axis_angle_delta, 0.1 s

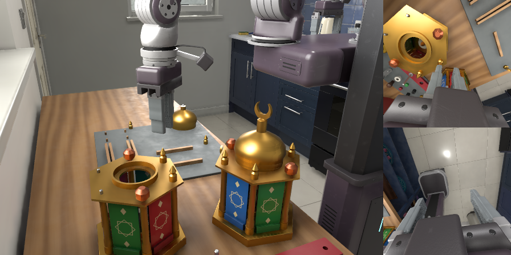R 329 -248 328, 0 0 -100, 0 -100 0, 94. L -41 521 225, -1 1 -100, 70 -71 -1, 23. Base. Camera -602 691 464, 85 -36 -39, -39 -92 0

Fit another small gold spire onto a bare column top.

right position: 0.0 0.0 0.0
left position: 5.6 -0.8 -1.3; rotation: -0.03 -0.20 0.98 4.3
base: 0.0 0.0 0.0
